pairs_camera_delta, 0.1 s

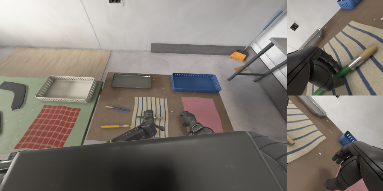R 252 158 624, -2 34 94, -7 -94 34, 45, tips 12 10 104, 18 68 106, 3 68 105, -10 69 102, -23 70 91. L 46 153 688, 1 42 91, -7 91 -42, 13, tips 12 -22 105, 18 -48 106, 3 -48 106, -10 -48 102, -23 -43 92. Base. Head -5 60. Camera 691, 0 -50 -87

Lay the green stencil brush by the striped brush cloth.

R: position x=+0 y=+0 z=+0 rotation rx=+0.0 ry=+0.1 rz=+0.0 grip=+1 thumb thumb_x=+0 thumb_y=+0 thumb_z=+0 index index_x=+0 index_y=+0 index_z=+0 ring ring_x=+0 ring_y=-1 ring_z=+0 | L: position x=-1 y=-5 z=-10 grip=+2 thumb thumb_x=+0 thumb_y=+0 thumb_z=+0 index index_x=+0 index_y=-2 index_z=+0 middle middle_x=+0 middle_y=-3 middle_z=+0 ring ring_x=+1 ring_y=-3 ring_z=+0 little little_x=+0 little_y=-3 little_z=+0 | base forward=+0 left=+0 turn_left=+0.0
